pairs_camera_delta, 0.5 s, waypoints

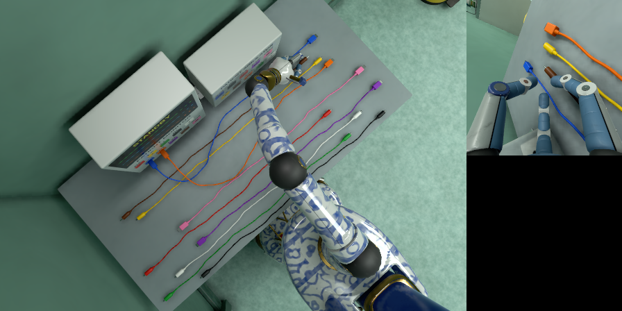R 226 -337 1260, 61 -50 62, -45 43 78, 25, tips 0 -21 147, 18 10 147, -18 10 146. Base. Camera 1274, 0 -8 -100

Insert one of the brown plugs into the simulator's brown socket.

position x=+25 y=-6 z=+24 rotation rx=+0.0 ry=+0.0 rz=-0.5 grip=-1 thumb thumb_x=+0 thumb_y=+1 thumb_z=+0 index index_x=-2 index_y=-1 index_z=+0 middle middle_x=+1 middle_y=+0 middle_z=+1
